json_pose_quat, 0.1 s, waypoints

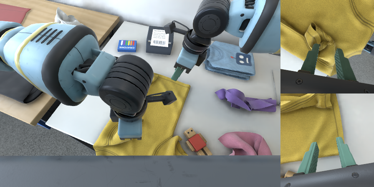R 515 -130 874, 5 14 -99, 91 -42 -2, 35. L 325 21 865, 1 0 -100, -100 0 -1, 31. Base. Head 0 58. Camera 197 0 1252, 52 0 -85, 0 -100 0
{"right": {"position": [0.515, -0.130, 0.874], "rotation": [0.047, -0.841, -0.536, -0.059], "gripper": 0.035}, "left": {"position": [0.325, 0.021, 0.865], "rotation": [0.004, -0.709, 0.706, -0.001], "gripper": 0.031}, "base": [0.000, 0.000, 0.000], "head": [-0.002, 1.020]}

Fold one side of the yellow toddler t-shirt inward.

{"right": {"position": [0.514, -0.132, 0.873]}, "left": {"position": [0.325, 0.024, 0.862], "rotation": [0.004, -0.684, 0.729, -0.001]}, "head": [-0.002, 1.014]}
